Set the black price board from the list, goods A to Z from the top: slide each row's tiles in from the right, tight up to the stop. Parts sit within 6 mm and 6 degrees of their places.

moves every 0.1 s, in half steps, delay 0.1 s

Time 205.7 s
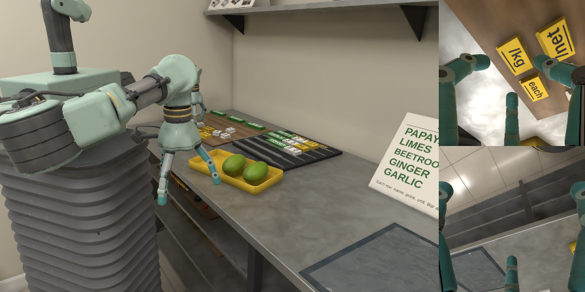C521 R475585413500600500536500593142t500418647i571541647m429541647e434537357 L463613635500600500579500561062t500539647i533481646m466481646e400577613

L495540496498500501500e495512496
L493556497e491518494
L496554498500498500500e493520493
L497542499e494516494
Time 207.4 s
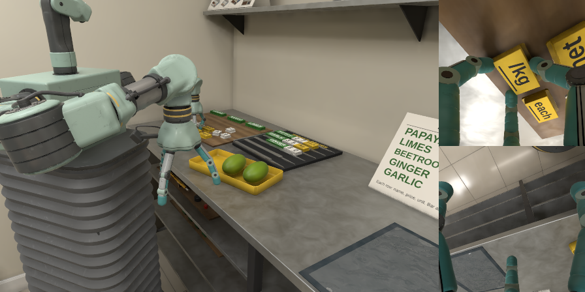C521 R475585413500600500536500593142t500418647i571541647m429541647e434537357 L463625634500600500579500561048t500532646i526484646m472482647e398581611

L497482499t500490497m511508496
L502466496i495505498m510510496
L520450488500496500500i497504499
L545442477500492500500
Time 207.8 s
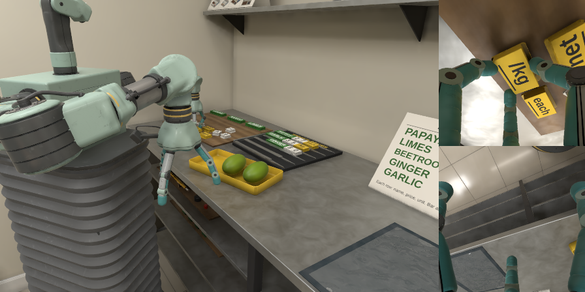C521 R475584413500600500536500593142t500418647i571541647m429541647e434537358 L463621634500600500579500562045t500532646i522485645m473481647e399578612

L580444463502488499500
L605452453502484499500i497505498m509512496
L621464445500482500500
L624470443499484498500
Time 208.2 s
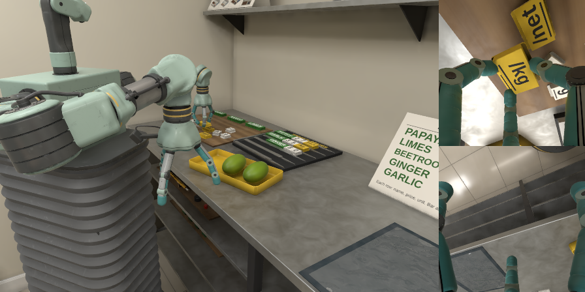C521 R475585413500600500536500593142t500418647i571541647m429541647e434537357 L477613628500600500574500567045t500532646i522486645m473482647e409574614

L626476442499486498500
L626478442501486497500i498505499m508512496
L626482442499486498500
L623482444499488498500
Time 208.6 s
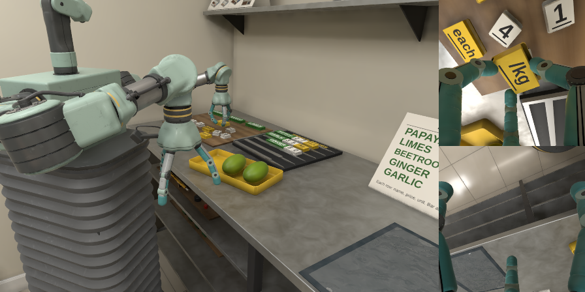C521 R475585413500600500536500593142t500418647i571541647m429541647e433537357 L503610617500600500567500574045t500532646i522486645m472483647e435567613

L603484454499490498500
L579486464i499505499
L541492479501496497500
L517494490
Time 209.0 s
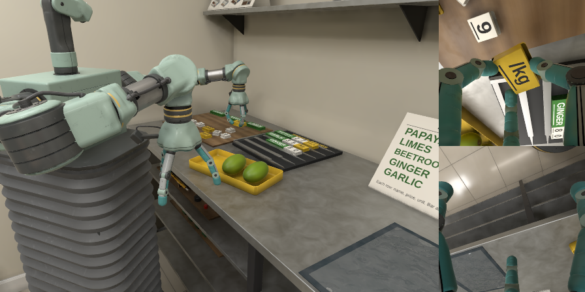C521 R476585413500600500536500593142t500418647i571541647m429541647e433537357 L519608610499600500563501577045t500532646i522486645m472483647e449555609

Li500504500m508513496
hold
hold
hold
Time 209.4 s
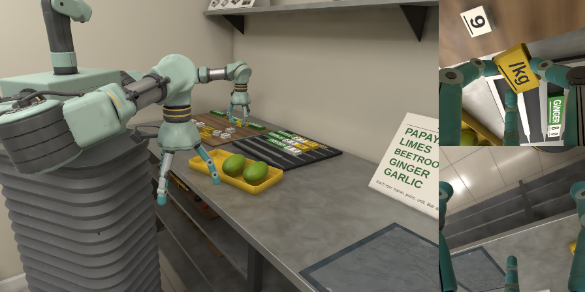C521 R475584413500600500536500593142t500418647i571541647m429541647e433537357 L520608610500600500563500578045t500532646i522486646m472483647e449555609

hold
L495496499i501505499m509512496
L492496498
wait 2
Li500505499m506510496
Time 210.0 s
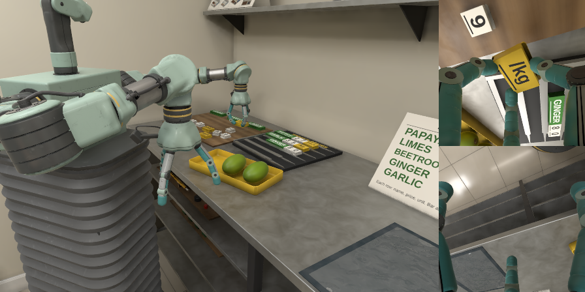C521 R475585413500600500536500593142t500418647i571541647m429541647e433537357 L519608610500600500563500578044t500533647i523486645m474484646e449556609

hold
hold
B501501496
B505504485
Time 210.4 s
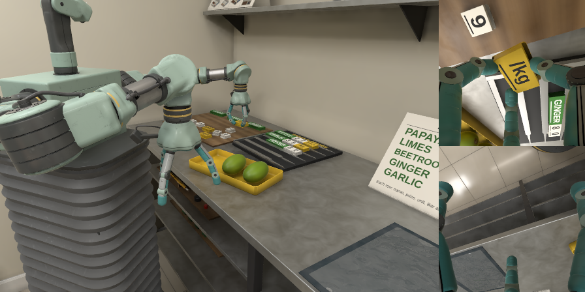C521 R475585413500600500536500593142t500418647i571541647m429541647e433537357 L519608610500600500563500578044t500533647i523487645m474484646e449556609

B510509467
B516514450
Li501505500m506509497 B521517437
B524519429
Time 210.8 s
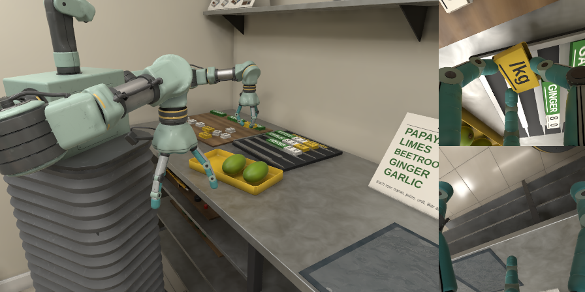C521 R474584406500600500545500589142t500418647i571541647m429541647e426537355 L537608597500600500570500571044t500533647i523487645m474484646e471555602

B525520425
B524519426
B522518432
B518515443
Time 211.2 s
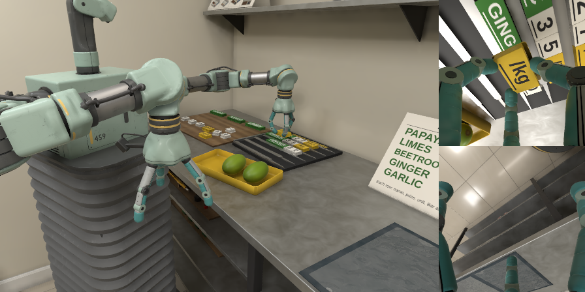C521 R470585392500600500562500578142t500418647i571541647m429541647e411537352 L570608567500600500583500555044t500533647i524487646m474484646e506556585

B513511458
B508506476
hold
hold
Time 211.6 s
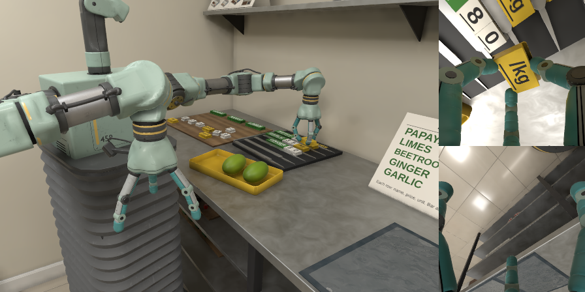C521 R466585386500600500570500571142t500418647i571541647m429541647e405537351 L584608549500600500589500547044t500533647i524487646m474484646e519556577

hold
hold
hold
hold
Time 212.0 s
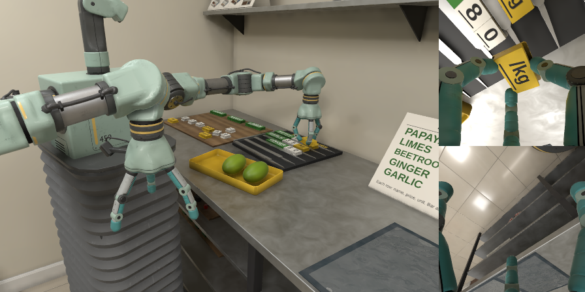C521 R466584386500600500570500571142t500418647i571541647m429541647e406537351 L583608550500600500588500547044t500533647i524487646m474484646e518556577

hold
hold
hold
L501498481500498500500
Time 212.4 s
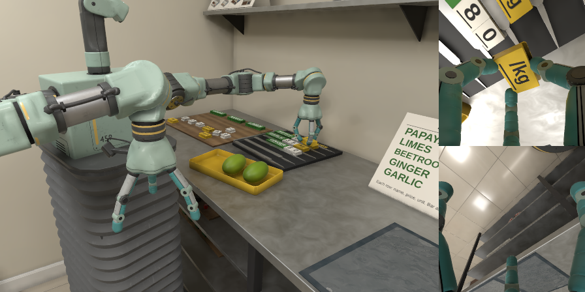C521 R466585386500600500570500571142t500418647i571541647m429541647e406537351 L584608550500600500588500547044t500533647i524487646m474484646e518556577

L509502460500496500500
L517506431500492500500
L521512419501488498500
L517516424500486500500i500506499m505509498
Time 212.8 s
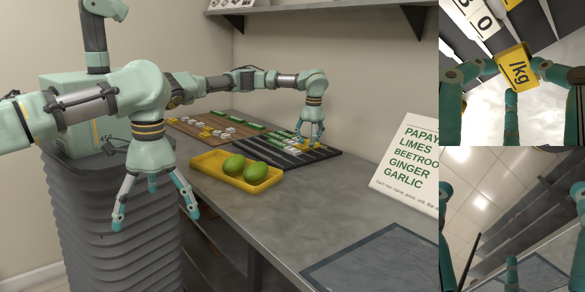C521 R466584386500600500570500571142t500418647i571541647m429541647e406537351 L586609542500600500587500549044t500533647i524487646m474484646e523547571

L511518444498484499500
L504512471
hold
hold
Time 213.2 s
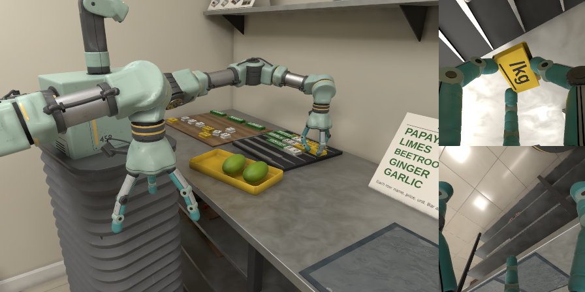C521 R466585386500600500570500571142t500418647i571541647m429541647e406537351 L589613533500600500583500556044t500533647i524487646m474484646e527543566

hold
hold
L494514501500498500500
L493532503
